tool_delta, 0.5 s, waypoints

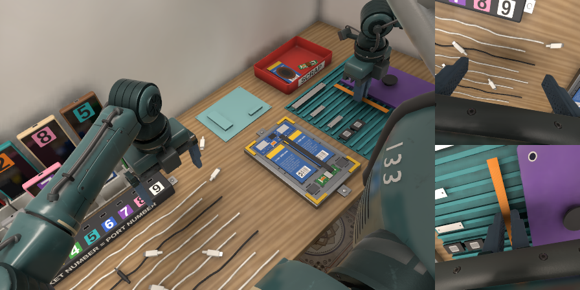R 264 625 646, 0 100 0, 77 0 64, 11. L -174 526 369, 0 100 0, 77 0 64, 110. Base. Camera 655, -12 76 64, 99 16 0

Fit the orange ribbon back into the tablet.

R487297490500500500497 L500500500 B500500500
